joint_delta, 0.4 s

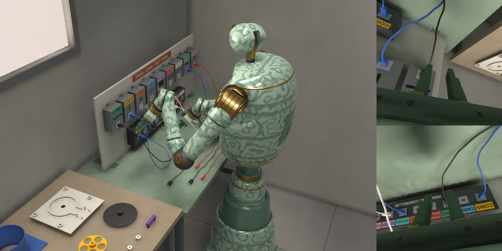R joints 26 20 -60 114 28 -109 99, 431 -80 125, 65 -4 -76, 5 100 0, 28. L joints 30 22 -25 126 60 -140 96, 489 229 278, 63 16 -76, -25 97 0, 28. Torso joints 422. Base. Camera -439 1663 1290, 36 -78 -51, -90 -43 0

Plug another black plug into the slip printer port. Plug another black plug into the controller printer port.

R373451539554428342639500 L408452503533411401638500 B500500500
